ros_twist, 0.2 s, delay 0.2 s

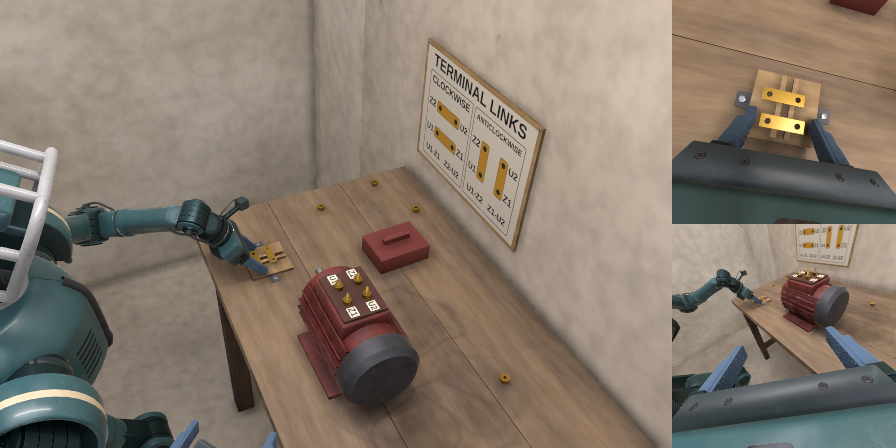R 297 -291 229, 57 75 -34, 81 -58 7, 110. L 503 268 24, 60 1 -80, 0 -100 -1, 74. Base. Camera 225 -825 1074, 31 70 -65, 92 -40 0

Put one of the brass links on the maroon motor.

right_twist: {linear: {x: 0.000, y: 0.000, z: 0.000}, angular: {x: 0.00, y: 0.00, z: 0.00}}
right_gripper: {position: 0.110}
left_twist: {linear: {x: 0.000, y: 0.000, z: 0.000}, angular: {x: 0.00, y: 0.00, z: 0.00}}
left_gripper: {position: 0.049}
cmd_vel: {linear: {x: 0.000, y: 0.000}, angular: {z: 0.00}}
